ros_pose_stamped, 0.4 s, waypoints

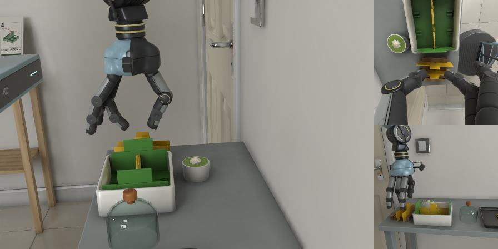R 473 -122 110, 0 0 -100, -100 7 0, 39, tips 0 -33 176, 30 95 176, 0 30 178, -30 95 176. Camera 556 -986 384, 2 95 -32, 100 -4 -4
pose: {position: {x: 0.4725, y: -0.1220, z: 0.1095}, orientation: {x: -0.681, y: 0.733, z: 0.000, w: 0.001}}
gripper: {position: 0.0394}
thumb: {thumb_x: 0.0000, thumb_y: -0.0326, thumb_z: 0.1756}
index: {index_x: 0.0303, index_y: 0.0951, index_z: 0.1757}
middle: {middle_x: 0.0000, middle_y: 0.0301, middle_z: 0.1777}
ring: {ring_x: -0.0303, ring_y: 0.0948, ring_z: 0.1761}

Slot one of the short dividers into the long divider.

pose: {position: {x: 0.4747, y: -0.1228, z: 0.0736}, orientation: {x: -0.681, y: 0.732, z: 0.001, w: 0.001}}
gripper: {position: 0.0399}
thumb: {thumb_x: 0.0000, thumb_y: -0.0325, thumb_z: 0.1757}
index: {index_x: 0.0303, index_y: 0.0948, index_z: 0.1759}
middle: {middle_x: 0.0000, middle_y: 0.0304, middle_z: 0.1778}
ring: {ring_x: -0.0303, ring_y: 0.0944, ring_z: 0.1762}
